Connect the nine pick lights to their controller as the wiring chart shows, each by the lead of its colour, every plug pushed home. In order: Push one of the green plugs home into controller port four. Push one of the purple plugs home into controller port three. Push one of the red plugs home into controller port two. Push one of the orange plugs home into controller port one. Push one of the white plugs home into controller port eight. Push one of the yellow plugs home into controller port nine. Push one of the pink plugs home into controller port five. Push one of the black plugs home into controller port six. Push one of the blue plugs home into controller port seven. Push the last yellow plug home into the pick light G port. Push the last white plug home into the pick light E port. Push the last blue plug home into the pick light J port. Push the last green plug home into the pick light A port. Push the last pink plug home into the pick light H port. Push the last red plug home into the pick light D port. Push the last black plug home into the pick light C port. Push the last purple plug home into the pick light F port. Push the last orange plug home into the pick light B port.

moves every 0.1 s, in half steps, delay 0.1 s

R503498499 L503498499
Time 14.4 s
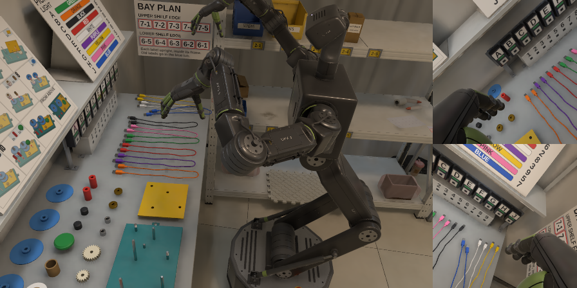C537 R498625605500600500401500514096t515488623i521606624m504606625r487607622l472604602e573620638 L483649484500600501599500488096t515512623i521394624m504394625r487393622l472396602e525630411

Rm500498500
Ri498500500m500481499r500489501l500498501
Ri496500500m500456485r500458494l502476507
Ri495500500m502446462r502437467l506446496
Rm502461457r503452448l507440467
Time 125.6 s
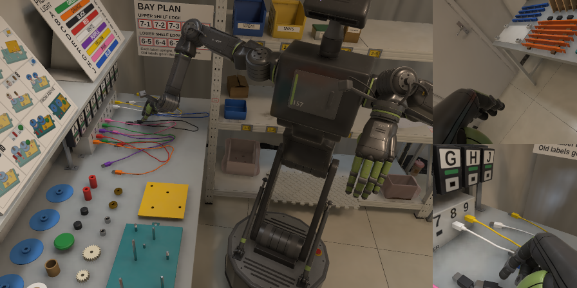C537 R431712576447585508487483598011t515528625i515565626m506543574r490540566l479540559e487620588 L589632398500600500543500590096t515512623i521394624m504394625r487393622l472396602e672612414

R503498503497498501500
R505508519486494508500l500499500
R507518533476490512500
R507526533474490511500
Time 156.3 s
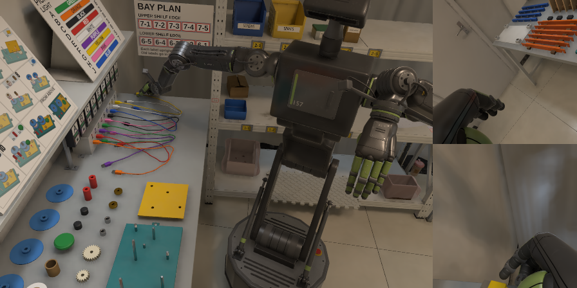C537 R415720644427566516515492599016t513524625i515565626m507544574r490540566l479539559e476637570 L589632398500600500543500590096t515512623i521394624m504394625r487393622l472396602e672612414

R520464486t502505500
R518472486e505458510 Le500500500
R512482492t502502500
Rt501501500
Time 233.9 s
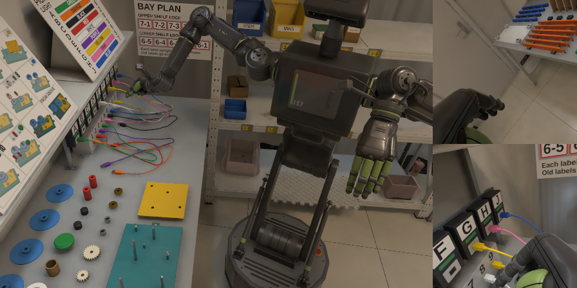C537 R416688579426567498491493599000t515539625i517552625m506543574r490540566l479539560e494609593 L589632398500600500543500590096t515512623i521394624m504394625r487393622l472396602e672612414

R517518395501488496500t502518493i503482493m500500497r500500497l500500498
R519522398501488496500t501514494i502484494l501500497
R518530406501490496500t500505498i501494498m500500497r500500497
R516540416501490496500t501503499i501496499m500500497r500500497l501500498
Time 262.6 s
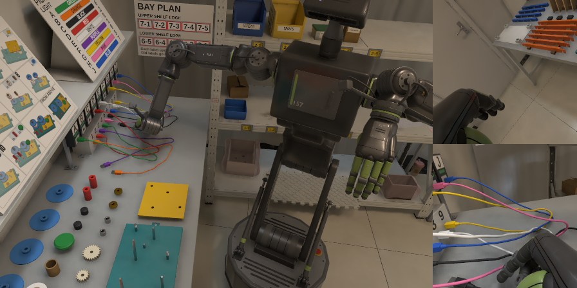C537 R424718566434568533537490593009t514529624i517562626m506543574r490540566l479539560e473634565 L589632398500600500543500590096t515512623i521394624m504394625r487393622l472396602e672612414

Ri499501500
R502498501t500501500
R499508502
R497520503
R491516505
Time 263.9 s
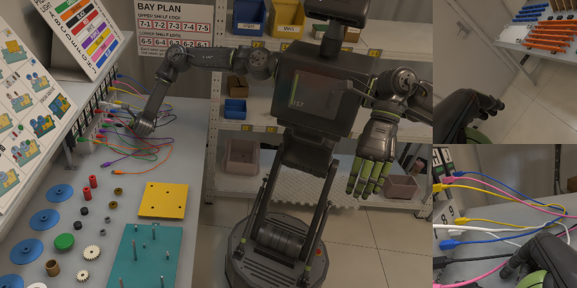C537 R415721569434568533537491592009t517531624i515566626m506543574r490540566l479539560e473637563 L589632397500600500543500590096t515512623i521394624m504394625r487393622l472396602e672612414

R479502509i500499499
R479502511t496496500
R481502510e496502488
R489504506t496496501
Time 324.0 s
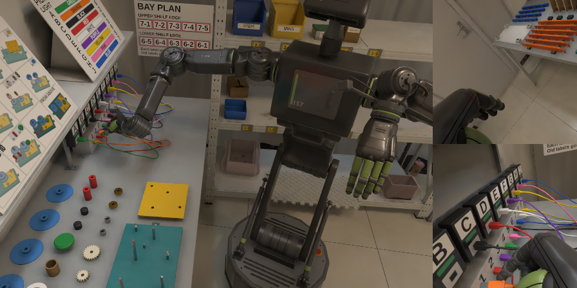C537 R404693518423563506503494600001t514536624i517558626m507545563r490543556l478542551e469634551 L589632398500600500543500590096t515512623i521394624m504394625r487393622l472396602e672612414

R472500500t502512496i502486495m500501500
R487500501t502514495i503485494
Rt501513496i502486495
Ri502486495
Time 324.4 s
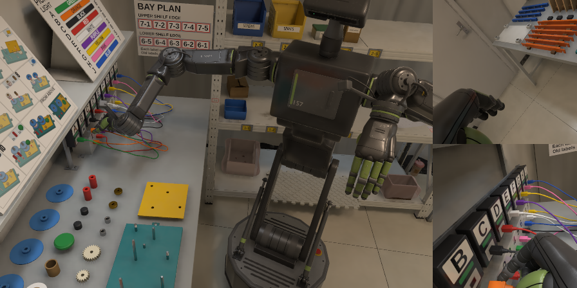C537 R398692518423563507504494600002t514535624i516559626m507545562r490543556l478542551e469634548 L589632397500600500543500590096t515512623i521394624m504394625r487393622l472396602e672612414

hold
hold
R501496498493508502500
R497496497487516501500
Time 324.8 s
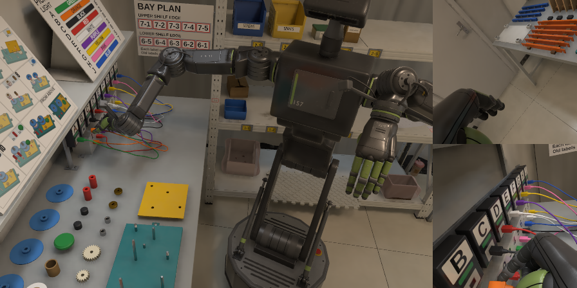C537 R398692518422563507504494600002t514535624i516558626m507546562r490543556l478542551e469634548 L589632398500600500543500590096t515512623i521394624m504394625r487393622l472396602e672612414

R497494497484520502500
R497494497484520502500
R494496498t500514495
R493496502496504500500
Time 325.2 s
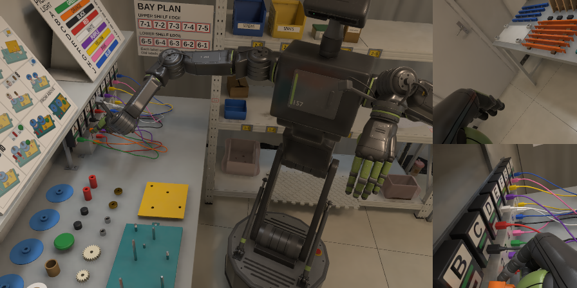C537 R397692518423563510517505598002t514535624i516558626m507546562r490543556l478542551e468634544 L589632397500600500543500590096t515512623i521394624m504394625r487393622l472396602e672612414

hold
R502496501
R502496501
hold
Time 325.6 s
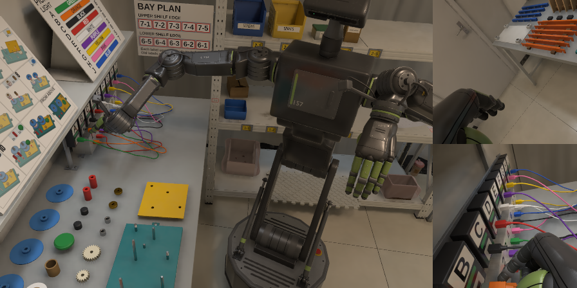C537 R396691518423563511519507598002t512535624i516558626m507546562r490543556l478542551e468635544 L589632398500600500543500590096t515512623i521394624m504394625r487393622l472396602e672612414

hold
hold
R502496501495506502500
R502496501490512503500
R502496501493508502500
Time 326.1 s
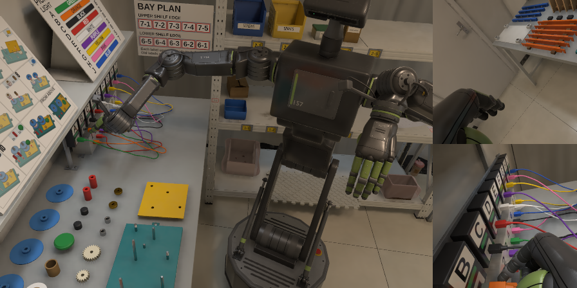C537 R395691518423562511521509597002t512535624i516558626m507546562r490543556l478542551e468635543 L589632398500600500543500590096t515512623i521394624m504394625r487393622l472396602e672612414

hold
hold
hold
R501496503t501513496
R500496504
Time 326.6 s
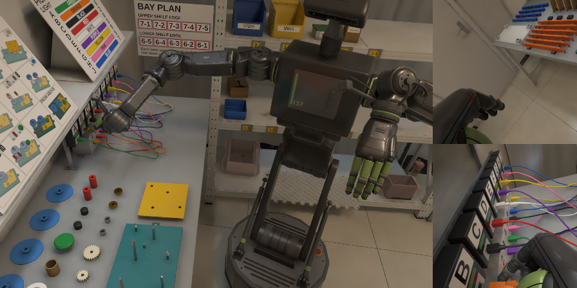C537 R395691518423562512524512596002t512535624i516558626m507546562r490543556l478542551e468635543 L589632398500600500543500590096t515512623i521394624m504394625r487393622l472396602e672612414

hold
R501496503
R499496502
R497496501
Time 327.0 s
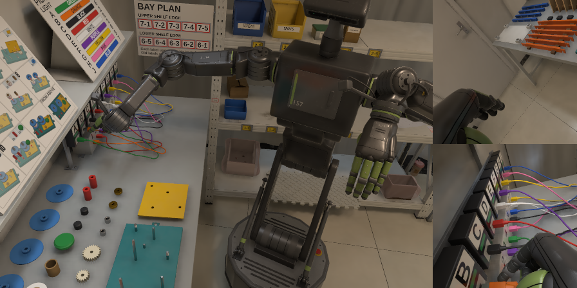C537 R395691518423562512524512596002t512535624i516558626m507546562r490543556l478542551e468635543 L589632398500600500543500590096t515512623i521394624m504394625r487393622l472396602e672612414

R498498499
hold
hold
hold
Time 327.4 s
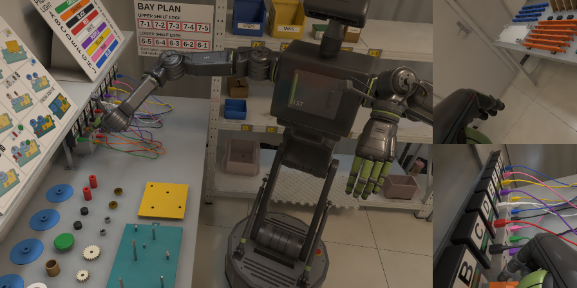C537 R394691518423562512524512596002t512535624i516558626m507546562r490543556l478542551e468635542 L589632397500600500543500590096t515512623i521394624m504394625r487393622l472396602e672612414

R501496503
R497496501
R493496502
R490496503t502514495i503484494
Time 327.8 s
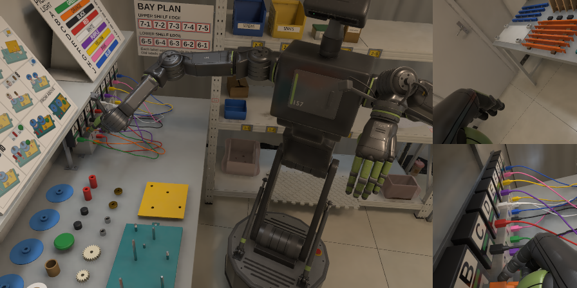C537 R394691518423562512524512596002t511535624i516559626m507546562r490543556l478542551e468635542 L589632398500600500543500590096t515512623i521394624m504394625r487393622l472396602e672612414

Rt503517495i504481493
Rt504519493i504479491
Rt505521493i503476490
Rt505522491i501475488
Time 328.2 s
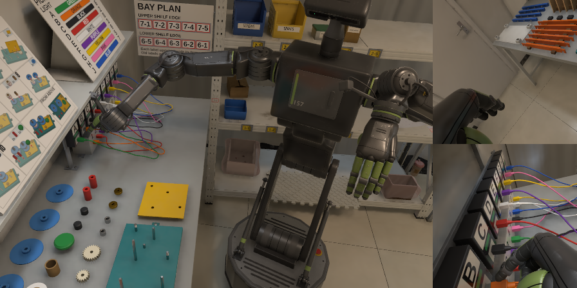C537 R393691518423562512524512596000t510537623i520558626m507546562r490543556l478542551e468635542 L589632397500600500543500590096t515512623i521394624m504394625r487393622l472396602e672612414

Rt506524490i502472487
R501500498i505471486
R502500494t509524490
R500500496i505472487
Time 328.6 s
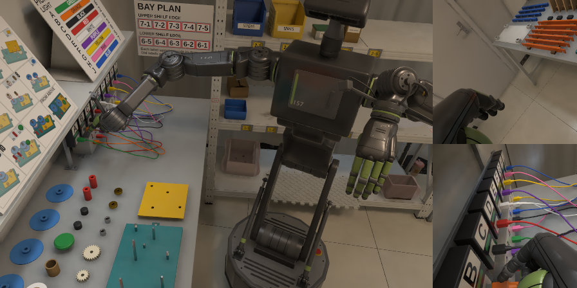C537 R393691518423562512524512596000t509538623i516559626m507546562r490543556l478542551e468635542 L589632398500600500543500590096t515512623i521394624m504394625r487393622l472396602e672612414

R497500497
hold
hold
hold
R498498495500510500500
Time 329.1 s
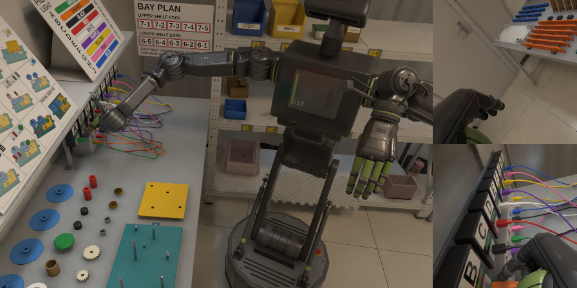C537 R393691518423562512525512596000t509538623i516559626m507546562r490543556l478542551e468635541 L589632398500600500543500590096t515512623i521394624m504394625r487393622l472396602e672612414

R496498494499518502500
R493500495499512502500t510523490
R492500499
hold
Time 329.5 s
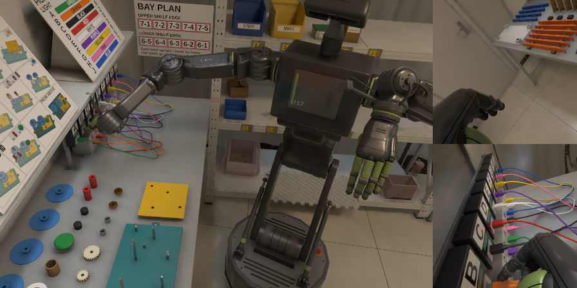C537 R392691517424562519533512594000t509538623i516559626m507546562r490543556l478542551e468636536 L589632397500600501543500590096t515512623i521394624m504394625r487393622l472396602e672612414

R495500502
hold
hold
R499500502t507518494i503478491
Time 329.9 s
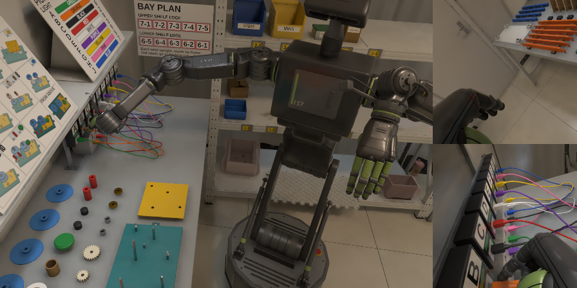C537 R392691517424562519533512594000t510538623i516559626m507546562r490543556l478542551e468637535 L589632398500600500543500590096t515512623i521394624m504394625r487393622l472396602e672612414

R503498503t503506499i501492498
R503498503t500499500i500501500
R505498504t500498499i500503500
R512500503504492500500t500496500i500505500
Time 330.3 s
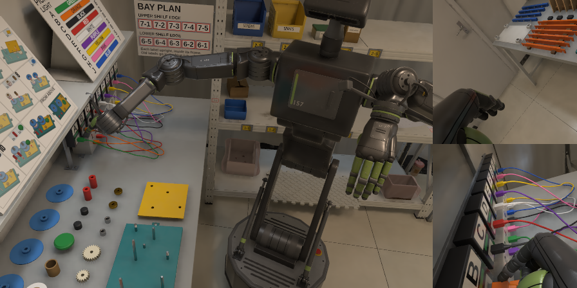C537 R392691518424562518532512594002t509536623i516560626m507546562r490543556l478542551e468636536 L589632397500600501543500590096t515512623i521394624m504394625r487393622l472396602e672612414

R518500503511484500500t504495500i500505499m500498504r500500503l500498504
R518500503513480499500t505496501i500502499m500497505r500499504l500499503
R516500502515476500500i499500500m500499505r500498507l501498506
R512500503517474500500t502499501i499499500r500499504l501499504
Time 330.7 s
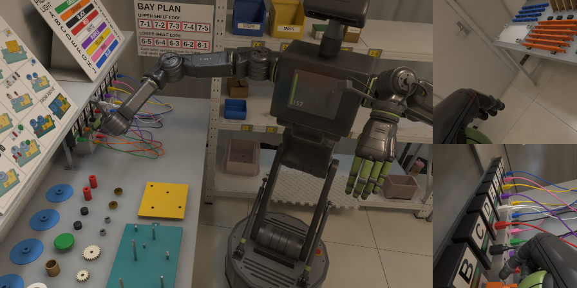C537 R394692518422561515523506597008t512531623i516565625m507543566r490542559l478540554e468636541 L589632398500600500543500590096t515512623i521394624m504394625r487393622l472396602e672612414

R510500502514474501500m500500502r500501503l501499504
R506498502508484501500m499500502r500500502
Rt501500500m499500502
Rm500500502l500500501
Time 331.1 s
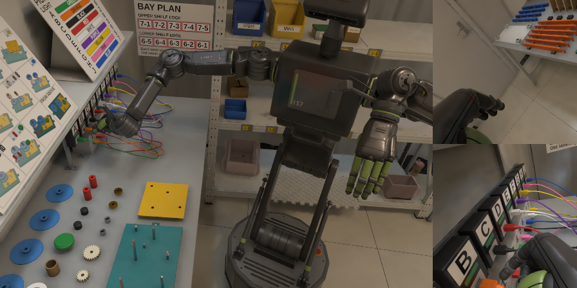C537 R396692518420560507506496600009t514530624i515564625m507543569r490542564l479539559e469635546 L589632398500600500543500590096t515512623i521394624m504394625r487393622l472396602e672612414

Rm500500502r500499501
Rm500500502
R504496501500500500500m500500502r500499501
R503496499m500500502r500500501
R501498498m500500502
Rm500501502
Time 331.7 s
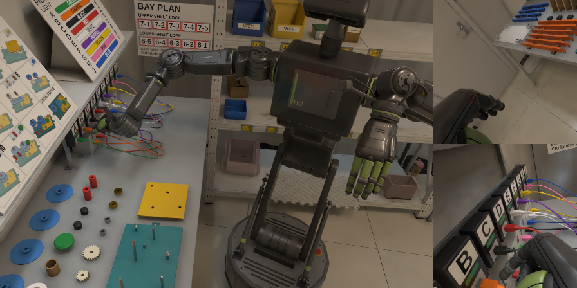C537 R396692518420560507506496600009t515530624i515564625m506543573r490540566l478539560e469635546 L589632398500600500543500590096t515512623i521394624m504394625r487393622l472396602e672612414

hold
Rt500505500i501495500
hold
Rt500505500i501495500
Rt500504500i500495500
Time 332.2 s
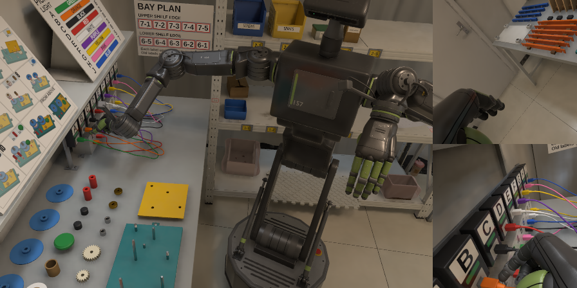C537 R396692517420560507506496600004t515533624i516561626m507544575r490540566l478539560e469635545 L589632398500600500543500590096t515512623i521394624m504394625r487393622l472396602e672612414

Rt500504500i499500500
Rt501506498i501493498m500500499
Rt502516494i503483493m500500497r500500497l501501498
Ri503482493
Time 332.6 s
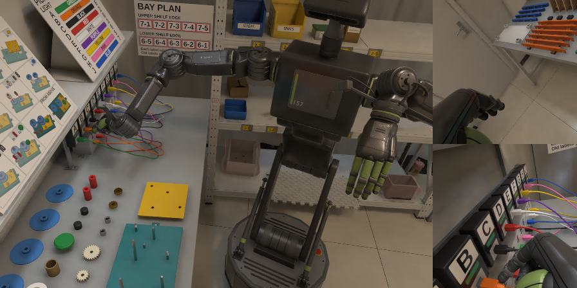C537 R396692517420560507506496600001t515536625i516559626m507544574r490540566l478539560e469635546 L589632397500600500543500590096t515512623i521394624m504394625r487393622l472396602e672612414

Rt501509497i502489496m500500497r500500497l501500497
Rt501509497m500500497r500500497l500500498
Rt501510496i502489496m500500497r500501498l500500498
R492496499t501511496i502488496r500501498
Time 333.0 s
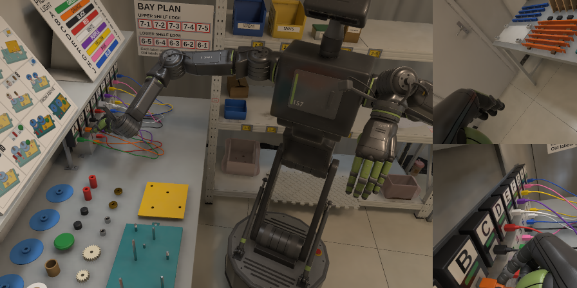C537 R396692518420560508506496600000t515538624i516556625m507544570r490540562l479540556e469635546 L589632398500600500543500590096t515512623i521394624m504394625r487393622l472396602e672612414

R482494497t501512495i502487495l500501499
R476494495t502513495i503486494m500500499
R474498494t502514495i503484494
R479500494
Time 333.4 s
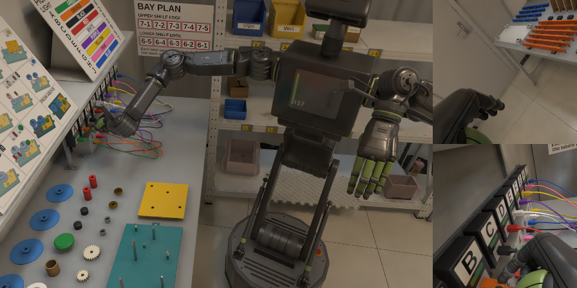C537 R394691517421560508507495600000t515539623i516557625m507544568r490541560l478540555e469635544 L590632398499600500543500590096t515512623i521394624m504394625r487393622l472396602e672612414

Rt502515494i503482493m500500499r500501499l500500499
R482500497t503516494i504480492m500500498
hold
Rt502516493i502479491r500500499
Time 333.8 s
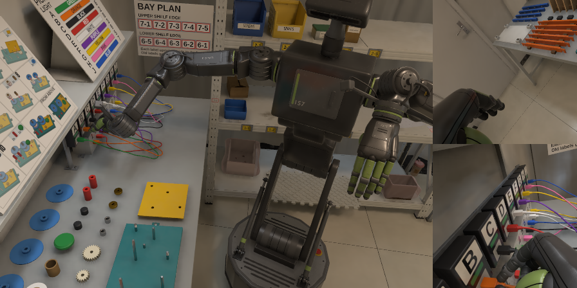C537 R395692517421561509507495600000t517541623i520557625m507544567r490542560l478541554e469636543 L590632398499600500543500590096t515512623i521394624m504394625r487393622l472396602e672612414

R483496500t499510496i497486494m500500502r500499501l501500501
R489494500t497498499i493498498m500499505r500498503l500500502
R494494500t497490501i493509500m499500506r500499503l501498503
R502498501t500489501i497511501m499500506l501498503
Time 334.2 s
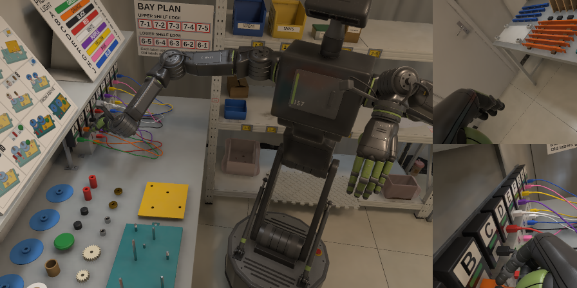C537 R395691517420560508507496600000t515539623i517555624m507543570r490540561l478540556e468635544 L589632397500600500543500590096t515512623i521394624m504394625r487393622l472396602e672612414

R508496501t500490502i497512502m500500502r500500502l501499503
R516490504t499496501i497510502m500500501r500500502l500500502
R528482505t500499500i499503500r500500502
R539476500500500500500t500501500i500498500r500500502l500500501
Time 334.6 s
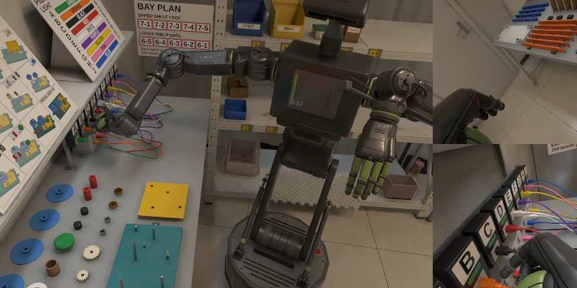C537 R396690517420560507506496600013t515528625i515568626m506544574r490540564l479539559e468635546 L589632397500600500543500590096t515512623i521394624m504394625r487393622l472396602e672612414

R546464497500502496500
R555454491499506491500t500494500i500505500
R567450481498510489500t500488500i500511500
R576456472499510487500e495480490
